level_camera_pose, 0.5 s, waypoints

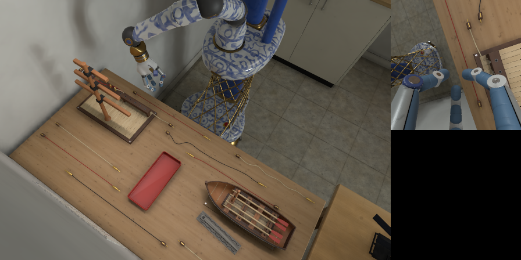R -123 1012 760, 31 93 -21, -95 29 -14, 25, tips 0 -21 147, 18 10 146, -18 10 146. Base. Camera 1152, 5 88 47, 100 -6 0
R469753440531593479405529486025t500500500i500500500m500500500 B500500500

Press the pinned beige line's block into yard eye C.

R477766422545584469424554537026
